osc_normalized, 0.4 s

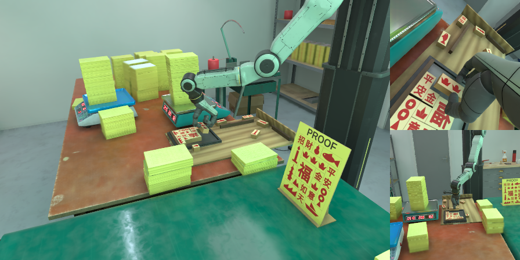R 418 -409 840, 23 -5 -97, -94 24 -23, 13, tips 23 34 128, 24 78 130, 8 54 76, -13 52 67. Base. Camera 1111 614 1439, -48 -76 -44, -83 55 -4

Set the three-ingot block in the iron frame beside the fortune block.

[0.002, -0.005, -0.040, -0.061, -0.032, 0.010, 1.00, 0.000, 0.000, 0.000, 0.000, 0.000, 0.000, 0.000, 0.000, 0.000, 0.000, 0.000, 0.000, 0.000, 0.000, 0.000]
